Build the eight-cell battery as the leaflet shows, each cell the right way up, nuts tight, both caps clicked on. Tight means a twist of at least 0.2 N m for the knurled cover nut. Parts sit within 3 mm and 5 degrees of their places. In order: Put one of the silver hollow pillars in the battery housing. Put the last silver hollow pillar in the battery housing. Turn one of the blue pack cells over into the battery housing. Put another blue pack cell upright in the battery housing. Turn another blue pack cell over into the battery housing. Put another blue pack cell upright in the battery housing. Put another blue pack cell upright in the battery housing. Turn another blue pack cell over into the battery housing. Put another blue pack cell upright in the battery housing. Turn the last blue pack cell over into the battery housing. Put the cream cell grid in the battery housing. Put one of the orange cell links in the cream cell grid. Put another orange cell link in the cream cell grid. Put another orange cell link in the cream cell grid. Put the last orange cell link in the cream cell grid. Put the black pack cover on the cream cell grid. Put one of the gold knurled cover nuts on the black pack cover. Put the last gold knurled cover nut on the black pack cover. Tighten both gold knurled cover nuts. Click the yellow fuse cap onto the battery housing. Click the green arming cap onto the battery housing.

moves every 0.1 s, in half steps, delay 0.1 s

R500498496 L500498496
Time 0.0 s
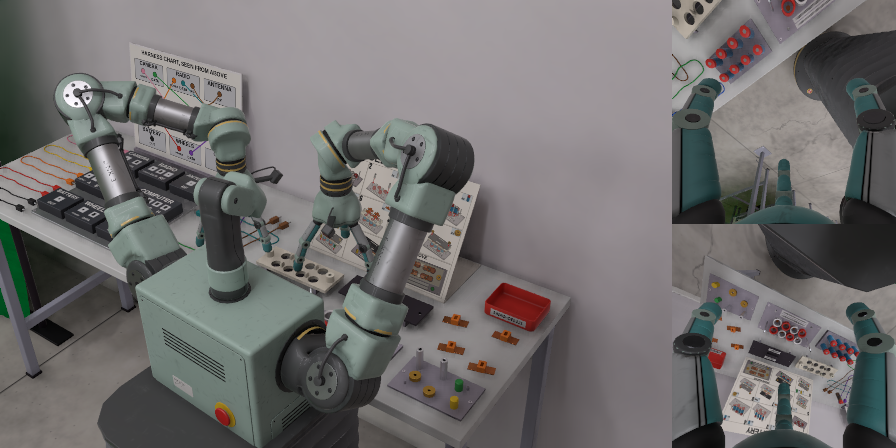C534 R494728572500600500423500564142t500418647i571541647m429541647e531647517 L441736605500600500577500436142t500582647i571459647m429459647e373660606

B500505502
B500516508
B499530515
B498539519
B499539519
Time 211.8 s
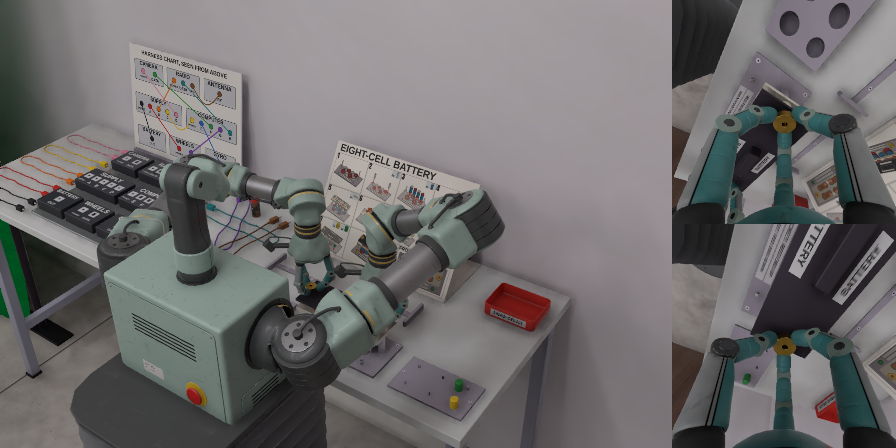C534 R516787597500600500568500573020t500483646i516509646m484508646e552694547 L476788626500600500459500591021t500519647i515491646m483491646e411727651

R500496498500644498500 L498496496500638500500t500484492i484510490m518510490
R500496498500644498500 L498496496500638500500
R500496498500644498500 L498496496500638500500
R500496498502644500500e504512498 L498496496500638500500
R500496498502644500500 L498496496500638500500
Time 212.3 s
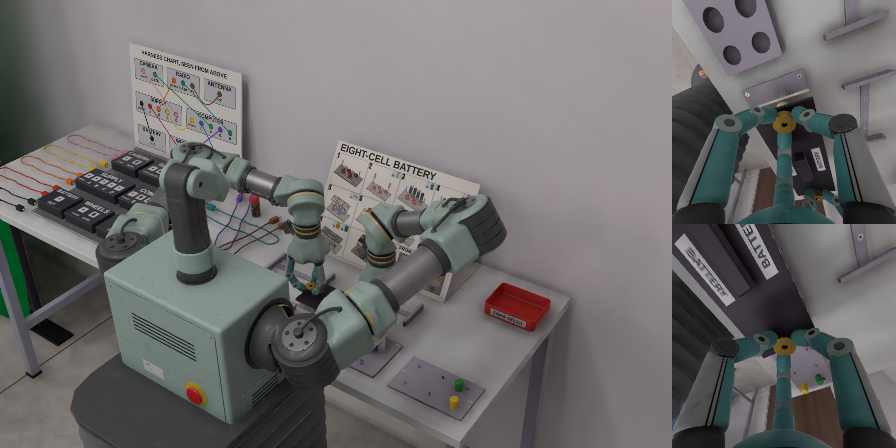C534 R516787597500600499598500481020t500483646i516509646m484508646e553697546 L476788626500600500552500585020t500519647i515491645m483491646e411720651

R500496498502644500500 L498496496500638502500
R500496498500644500500 L498494496500640502500
R500496496500644500500 L498496496500640502500
R502496496500644500500 L498496496500638500500
R500496496500644498500 L498494496500638500500
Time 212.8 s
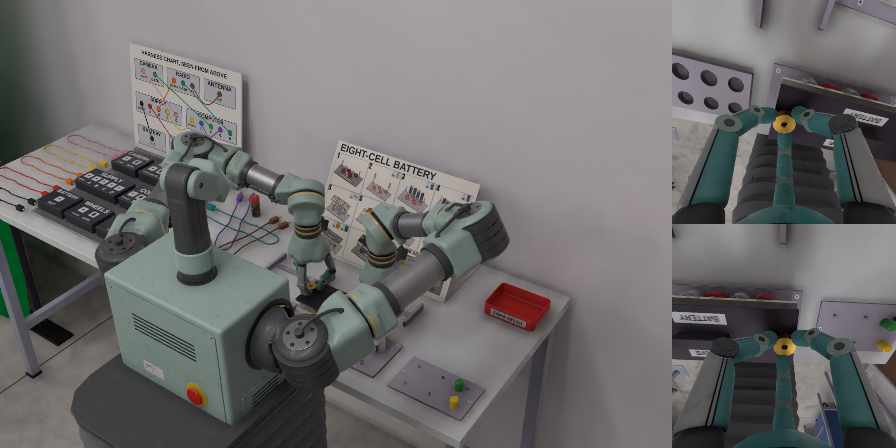C534 R516787597500600500536500407020t500483646i516509646m484508646e554699545 L477788626500600500600500505020t500518647i515491645m484491646e412713650

R500496496500644500500 L496494496500638500500i485511490
R500496496500644500500 L496494496500638502500
R500496496500644500500e506518499 L496496496500638500500
R500496496500644500500 L498494496500638500500
R500496496500644500500i482489490 L498494496500638500500
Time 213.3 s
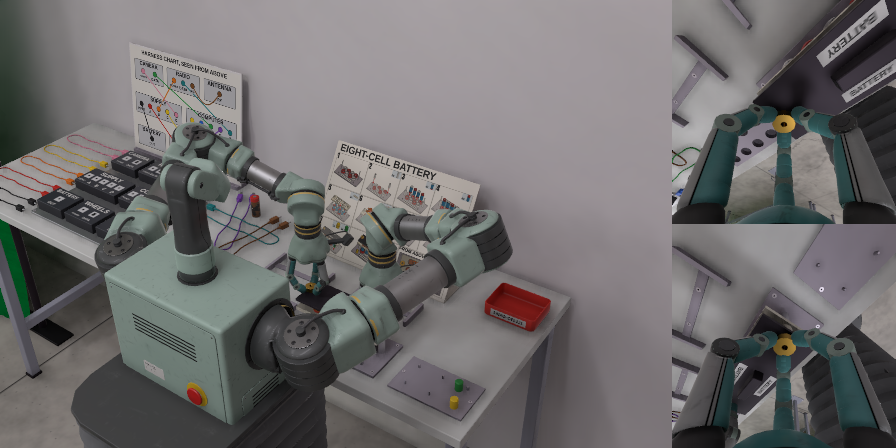C534 R516787597500600500432500427020t500483646i516509646m484508646e556704545 L477788626500600500552500415020t500518646i516492645m484491646e413707649

R498496496500644500500 L498494496500638500500
R498496496500644500500 L498494498500638500500
R498496496500644500500 L498494498500638500500
R498496496500644500500e504522500 L498494498500640500500
R498496496500644500500 L498494498500640500500
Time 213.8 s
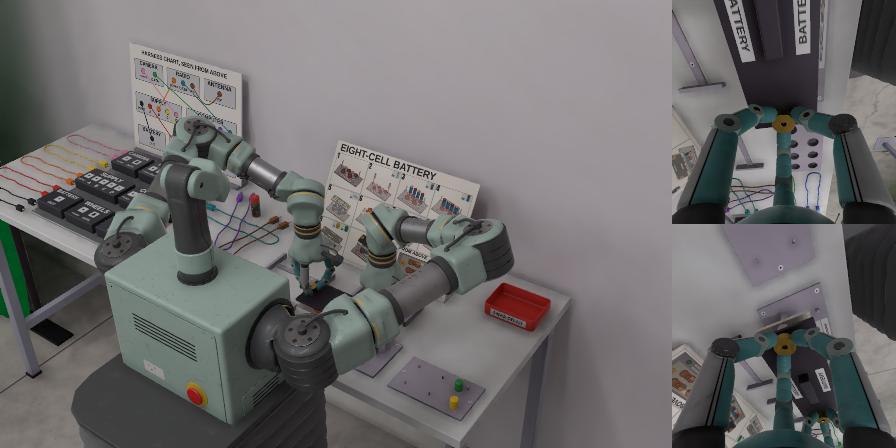C534 R516787597500600500400500509020t500483646i517509646m484509646e558708544 L477788626500600500468500405020t500518646i516492645m484491646e414703648

R498496496500638500500 L498494498500632500500
R498496496500600500500 L498494496500594500500
R498496496500556500500 L498494496500552500500
hold
hold
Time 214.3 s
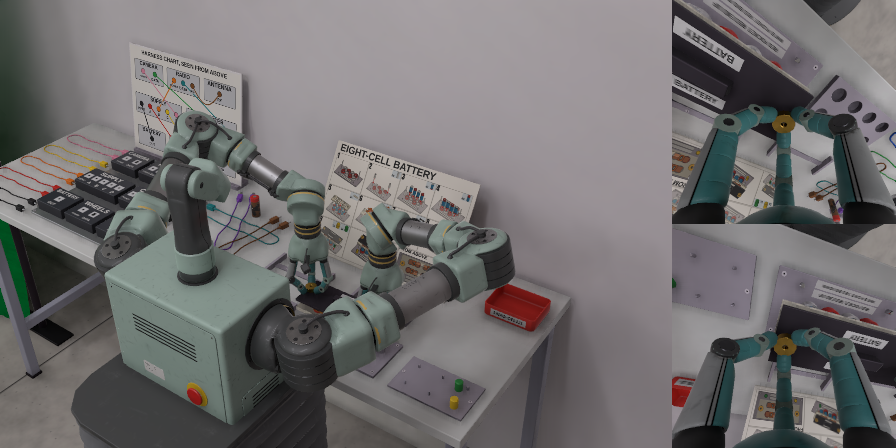C534 R516788597500600500440500580020t500483646i517509646m485509646e559712543 L477788626500600500410500457020t500518646i516492645m484491646e415700647

hold
hold
R498494498500494500500t500507497i490495495m509495496 L498494498502496500500t500492497i492506496m509506496
R498494498500482500500t500499500i499500500m501500500 L498494498502484500500t500499500i499500500m501500500
R498496498500444500500t500498500i501501500m499501500 L498494498500446500500t500502500i501499500m499499500
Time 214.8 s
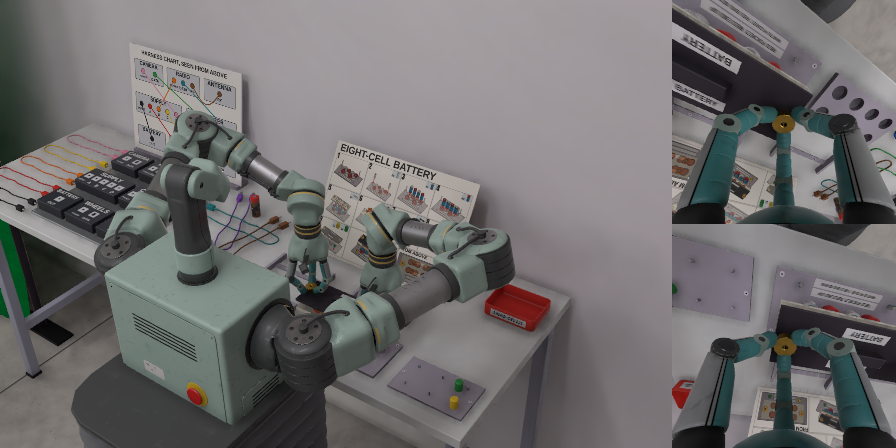C534 R516787597500600500439500580020t500483646i517509646m484509646e559712543 L477788626500600500410500457021t500519647i516492646m484490647e415700647

R498496498500404500500t500497500i502501500m498501500 L498496498500408500500t500503500i502499500m498499500
R498498498500374500500t500497499i503500499m498502499 L498498498500378500500t500503499i503498499m497499499
R498498498500362500500t500498500 L498498498500366500500
R498498498500356500500 L498498498500362500500
R498498498500356500500t500499500i501501500e491472505 L498498500500362500500t500501500
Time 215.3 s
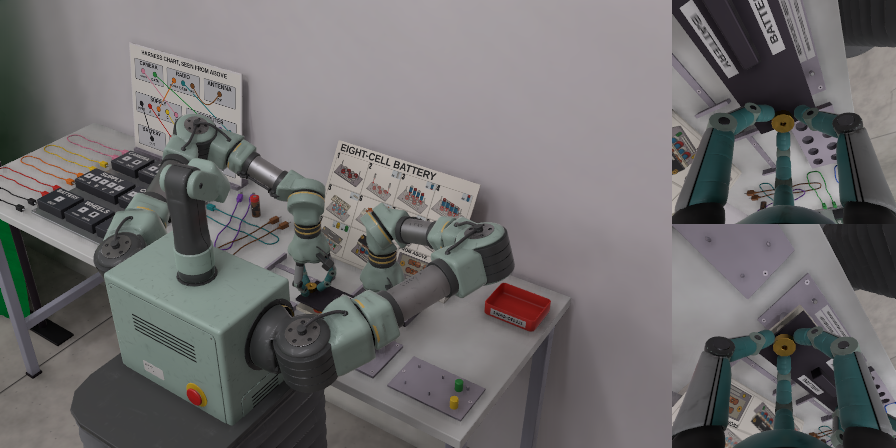C534 R516787597500600500402500520028t500479645i520510646m481511646e558709544 L477787625500600500458500409029t500522646i519490645m481488646e415702647

R498496498500354500500t500499501m499500501 L498498500500360500500t500501500i500499501m499500500
R498496498500356500500t500498501 L498498500502360500500i501499501
R498496498500356500500m499500501 L498498498502360500500
R498498500500356500500 L498498498502360500500t500501500
R500498498500354500500t500499500i500501501 L498498498500362498500
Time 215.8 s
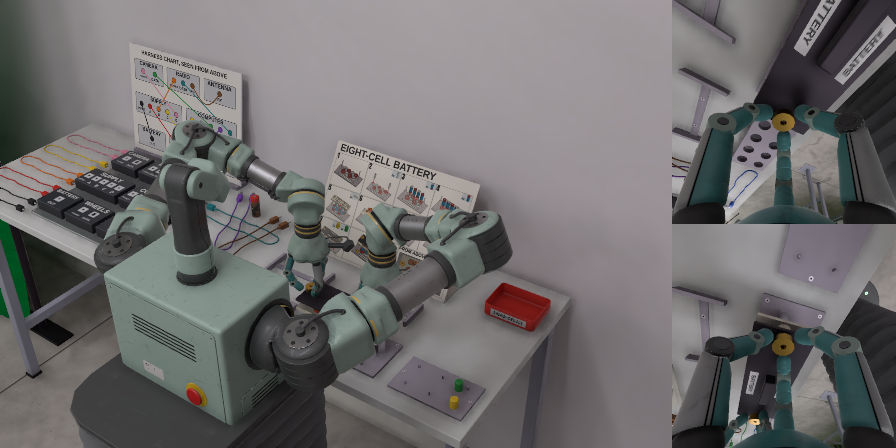C534 R516787597500600500432500427030t500477647i520511646m480511647e556704545 L476787626500600500552500415031t500523646i520488646m480488646e413707649

R500498498500354500500 L498498498500362498500
R500498498500354500500 L498498498500362500500
R498496498500356500500 L498498498500360500500
R498496498500356500500 L500498498500360500500
R498498498500356500500e489482507 L500498498502360500500
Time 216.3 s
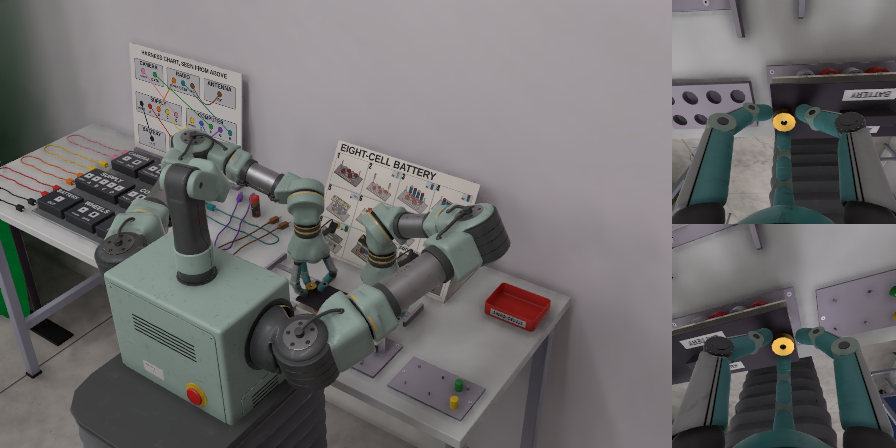C534 R516787597500600500527500404031t500476647i521512647m479511647e555700545 L476788626500600500600500496031t500524646i520488646m480488646e412712650

R498498498500354500500 L500498498502360500500
R500498498500354500500 L498498498500360500500
R498496498500354500500 L498496498500360500500
R498498498500356500500 L498498498500362500500
R498496498500356500500 L498498498500362500500
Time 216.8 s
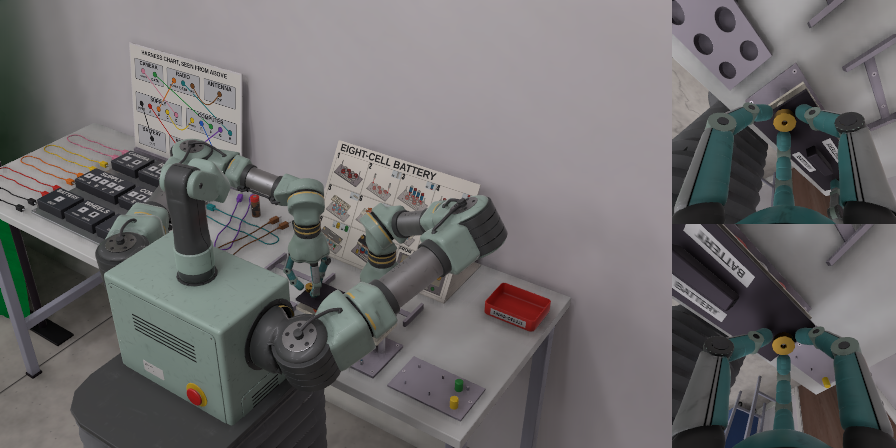C534 R516787597500600500598500483031t500476647i521512647m479511647e553696546 L476787626500600500551500586031t500524646i520488646m480488646e411720651

R500498498500356500500 L498498498500362500500
R500498498500356500500 L498498498500360500500
R500498498500356500500 L500496498502360500500
R498498498500354500500 L500498498502360500500
R498496498500354500500 L500498498500360500500
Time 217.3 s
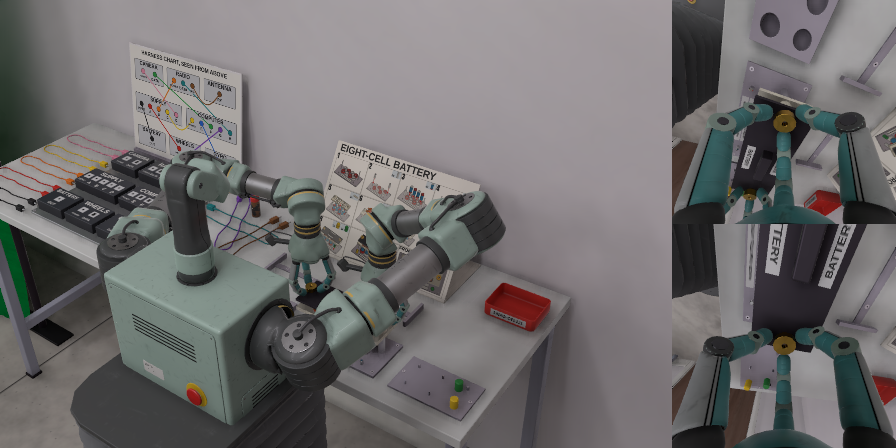C534 R516787597500600500574500567031t500476647i521512647m479511647e552695546 L476787626500600500465500594031t500524646i520488646m480488646e410726651

R498498498500354500500 L498498498500362500500
R498498498498362500500 L498498498500368500500
R498498498498400500500 L498498498500404500500
Re493494507
hold
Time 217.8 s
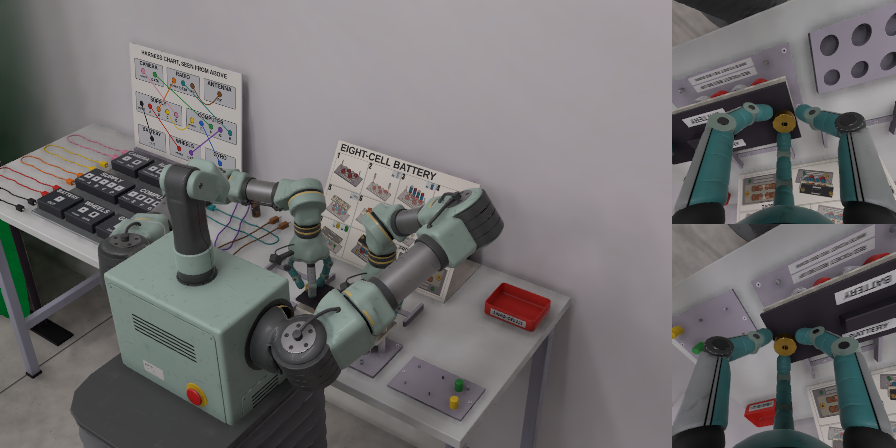C534 R516787597500600500490500600031t500476647i521512647m479511647e551693547 L476788626500600500405500532031t500524646i520488646m480488646e411734650

hold
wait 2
R500498498500504500500t500505500i495497500m505498500 L498498498500504500500t500496500i497502500m503502500
R500500498500508500500 L498498498500508500500
R500500498500514500500t500505500i495497500m505498500 L498498498500514500500i496502500m503502500
R498498498502524500500t500505500i499499499 L500498498500524500500t500496500i496502500m504502500
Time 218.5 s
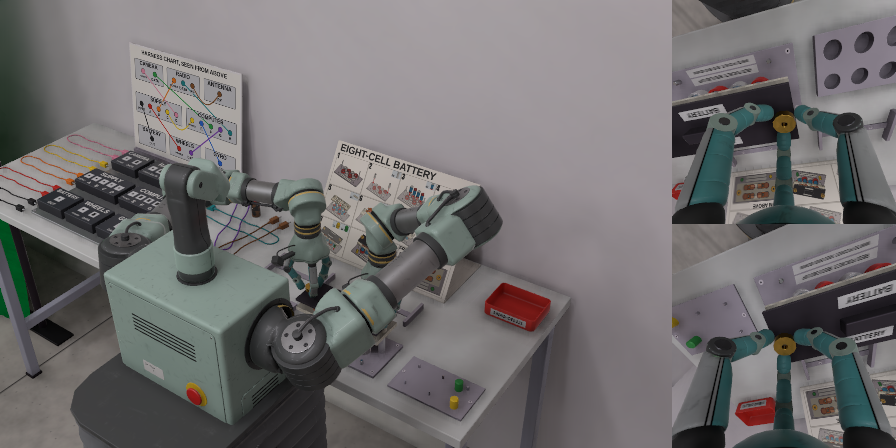C534 R516787597500600500490500599025t500480647i518511647m482510647e550692547 L476788626500600500405500531027t500521646i519489646m481489646e411734650

R498498498500558500500t500503500m500500499 L500498498500558500500t500496500m499500500
R498498498500596500500t500505498i491495496m508495496 L500498498500592500500t500501500i496502500
R498498498500626500500t500510495i483491492m514490492 L500498498500620500500t500497499i496503498m506502498
R498498500502638500500m515490492 L498498498500632500500t500491496i490507494m513507494
R498498498500642498500t500511495i483492492 L498498498500636500500t500485493i484511490m519511490
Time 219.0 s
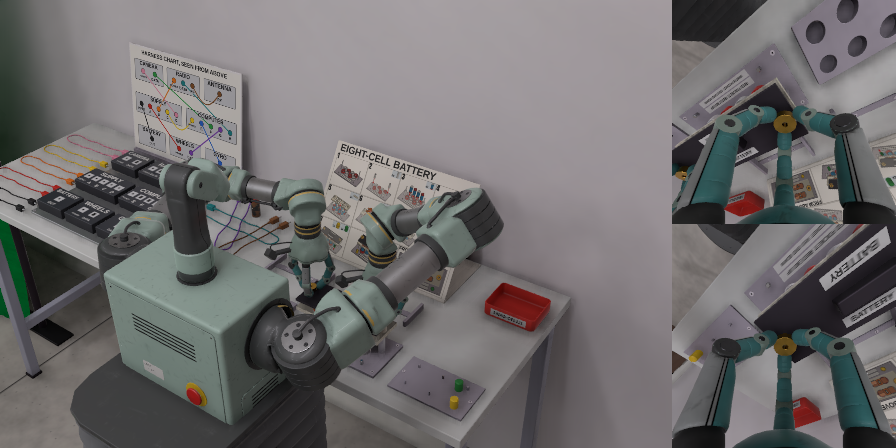C534 R516787597500600500544500590020t500482647i517509647m484509646e551694547 L477788625500600500435500576022t500520647i515490647m483490646e411729651

R498496498500644500500t500512494i482492491m516491492 L498496498500638500500i486511491m515509492
R500496498500644500500t500514492i480491489m518491490 L498496498500638500500t500485493i485512490m516510491
R500496498500644500500i479490489m518490490e504508498 L498496498500638500500
R500496498500644498500 L498496498500638500500
R500496498500644498500 L500496498500638500500
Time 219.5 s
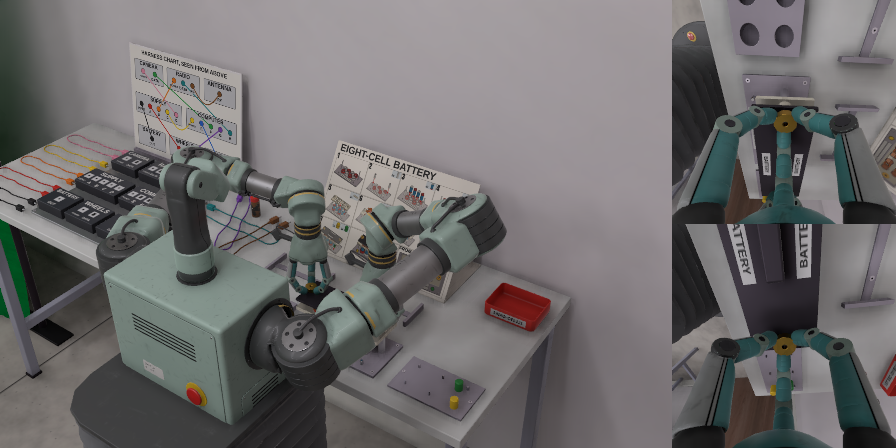C534 R516788597500600500598500521020t500483646i517509647m485508646e553696546 L476788625500600500516500599020t500519646i514491646m485491646e411723651

R500496498500644498500 L500496498500638500500
R500496498502644500500 L500496498500638500500
R500496498502644500500 L500496498500638500500i486513490
R500496498502644500500 L500496496500638500500
R500496498500644500500t500515493i480491489m519492490 L500496496500638500500
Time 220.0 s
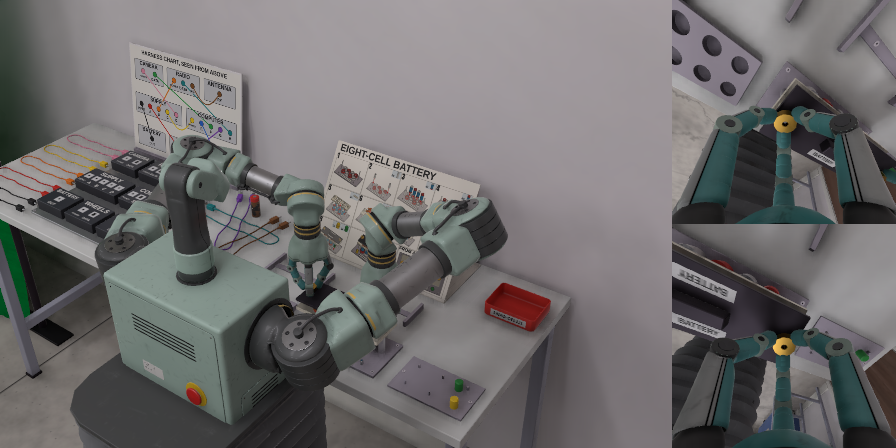C534 R516788597500600500570500428020t500482646i516508647m484508646e554698546 L476788626500600500591500542020t500519646i514491646m485491646e412716650

R500496498500644500500 L500496496500638500500
R500496496500644500500 L500496496500640500500i485513490m514511492
R500496496500644500500e506516499 L500496496500640500500
R500496496500644500500 L500494496500638500500
R500496496500644500500 L501496494500638502500
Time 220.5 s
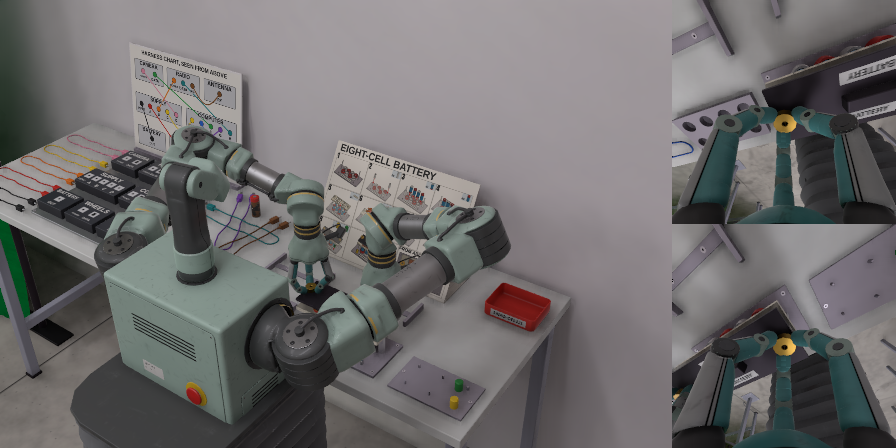C534 R516788597500600500476500403020t500482646i516509647m484508646e555702545 L476788626500600500586500449020t500519646i515491646m485491646e413710649

R500496496500644500500 L499496494500638502500
R500496496500644498500 L499496494500638502500i485514490m514512491
R498496496500644498500 L499496494498638500500
R498496496500644500500 L499496494498638500500
R498496496500644500500e506522497 L497496494500638500500
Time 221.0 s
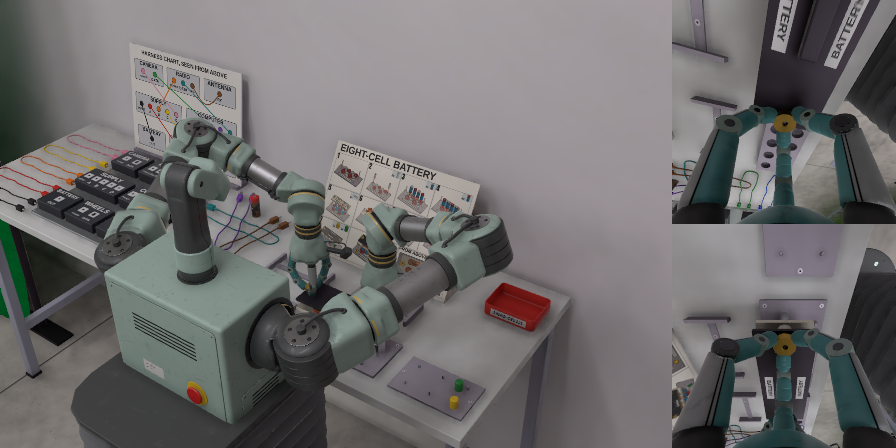C534 R516788597500600500402500479020t500483646i516509647m484508646e557707544 L477788626500600500496500400020t500519646i515491646m485491646e414704648

R498496496500644500500 L497496494500638500500
R498496496500644500500 L497494494500638500500
R498496496500636498500 L497494494500632502500
R498496496500598498500 L496496496500596502500
R498496496500556500500 Lt500485492i486514490m513512491
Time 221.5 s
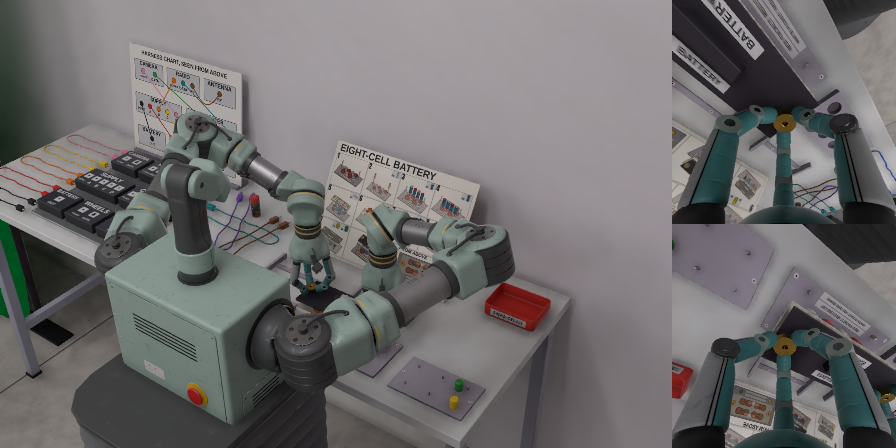C534 R516788597500600500423500564020t500483646i516509647m484509646e558711544 L477788626500600500421500438020t500519646i515491646m485491646e415701647

L496496496500520500500
hold
Rm520491489
hold
R498496498500496498500t500507497i489495495m510496495 L494494495500496500500t500492497i493508496m507506496
